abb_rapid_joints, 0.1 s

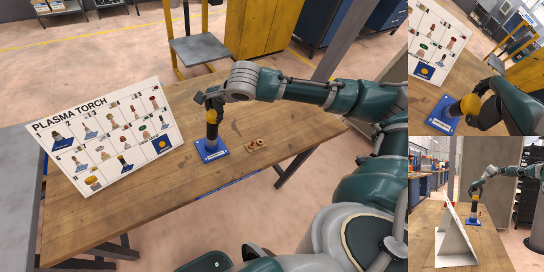R joints 75 72 -80 123 53 -66 56, 506 -241 211, 0 -1 -100, 100 0 0, 43, tips 15 14 124, 24 73 126, 6 71 125, -9 41 57, -21 40 52. Torso joints 764. Base. Head -24 53. Camera 121 -35 658, 55 -24 -80, -40 -92 0
MoveAbsJ [75.4,72.4,-80.5,122.7,53.3,-66.2,56.5], vmax, fine, tool0;
g_MoveTo 43.3;
Set_thumb [15.1,14.0,124.5];
Set_index [24.0,73.3,125.5];
Set_middle [6.1,71.2,125.2];
Set_ring [-9.4,41.1,56.9];
Set_little [-21.2,40.1,51.8];
Set_torso [764.3];
Set_base [0.0,0.0,0.0];
Set_head [-23.7,52.6];

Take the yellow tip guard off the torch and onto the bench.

MoveAbsJ [77.4,76.0,-78.3,121.8,58.8,-66.2,50.8], vmax, fine, tool0;
g_MoveTo 28.0;
Set_thumb [16.9,34.2,121.4];
Set_index [22.9,60.8,122.7];
Set_middle [5.7,62.6,122.2];
Set_ring [-10.0,41.6,56.4];
Set_little [-21.0,40.5,51.5];
Set_base [0.0,0.1,0.0];
